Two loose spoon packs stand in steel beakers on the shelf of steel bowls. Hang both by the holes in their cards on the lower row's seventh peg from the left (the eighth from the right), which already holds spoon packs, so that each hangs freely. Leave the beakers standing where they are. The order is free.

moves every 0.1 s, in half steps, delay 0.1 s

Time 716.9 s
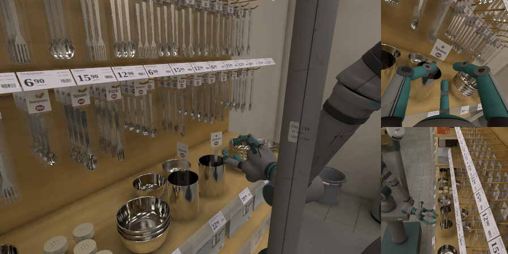C518 R540583440455504589589500546050t500461681i528516681m472516681e588487328

Rt500487501i494497501m505497501
Rt500487500i493496500m506496500
Rt500487500i492495499m508496499
Rt500487499i491495497m509495497
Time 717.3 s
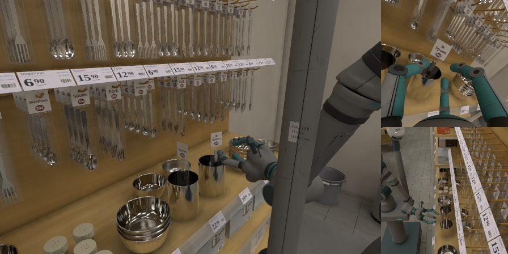C518 R540583440455504589589500546050t500447682i522513681m477513681e588487328

Rt500487499
Rt500487498
Rt500487498
R497502508
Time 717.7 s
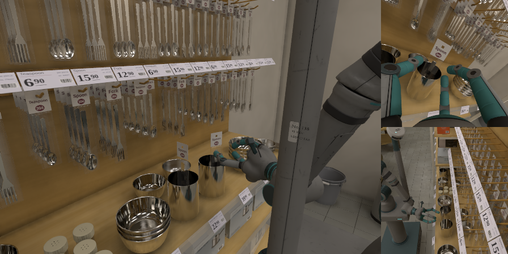C518 R540583440455504589589500546050t500430680i515509679m485509679e588487328

R491506517
R486512524
R485514531500498500500
R482512536
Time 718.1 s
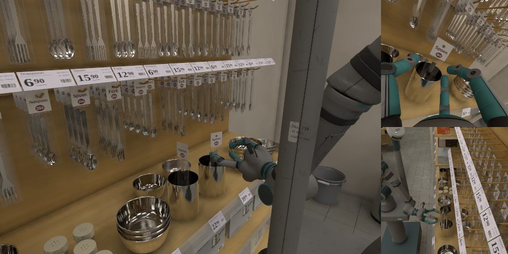C518 R538585445454504589589500546055t500423679i515509679m485509679e585489333

R480512538
R479508530
R481504523
R484502512
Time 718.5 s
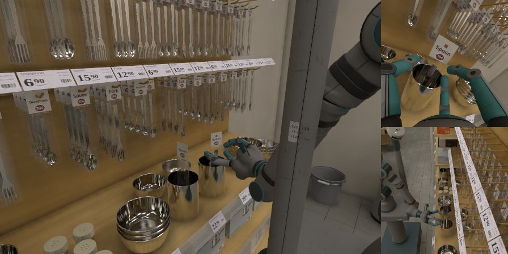C518 R533587452454504589589500546055t500423679i515509679m485509679e581492339

R489502502
R493500498
hold
hold
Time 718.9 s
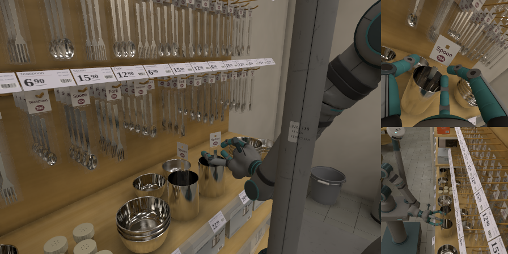C518 R531587453454504589589500546055t500423679i515509679m485509679e580492339

hold
Rt500520500
Rt500517501
Rt500516501
Rt500513501
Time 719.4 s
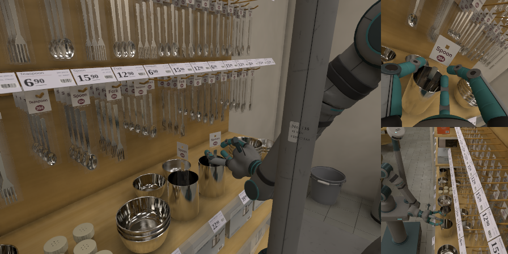C518 R531587453454504589589500546043t500440680i515509679m485509679e580492339

Rt500514500
Rt500515499m501498500
Rt500517498i501496500m501495500
Rt500519496i501492499m502492499
